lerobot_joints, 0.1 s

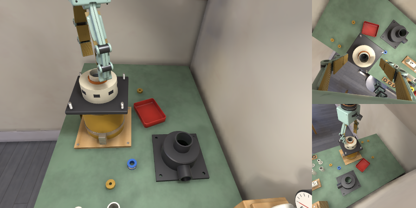R joints 35 38 91 0 51 27, 704 -481 298, 0 -1 -100, -88 -47 0, 130. Torso joints 166. Camera 250 -584 581, 70 -13 -70, -10 -99 9
{"j1.pos": 35.4, "j2.pos": 37.9, "j3.pos": 91.2, "j4.pos": -0.4, "j5.pos": 50.7, "j6.pos": 27.1, "grip.pos": 74, "t1.pos": 165.5}

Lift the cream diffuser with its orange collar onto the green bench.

{"j1.pos": 35.5, "j2.pos": 37.9, "j3.pos": 91.3, "j4.pos": 0.0, "j5.pos": 50.6, "j6.pos": 26.6, "grip.pos": 74, "t1.pos": 165.6}
